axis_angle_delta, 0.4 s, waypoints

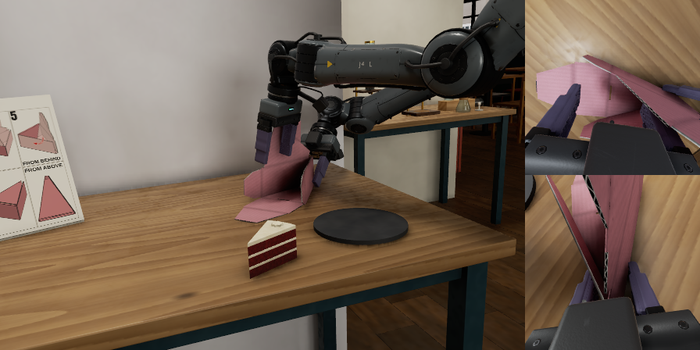R 610 -106 20, 10 70 -70, 99 -14 0, 42. L 644 10 109, 23 -5 -97, -22 -98 0, 82. Base. Camera 254 907 306, 41 -88 -24, -91 -41 -6

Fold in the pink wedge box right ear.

right position: 0.0 0.1 -0.1; rotation: -0.73 0.26 0.63 0.2; gripper: 3.8
left position: 5.7 5.0 -1.1; rotation: -0.14 -0.20 -0.97 17.5; gripper: 4.5
base: 0.0 0.0 0.0
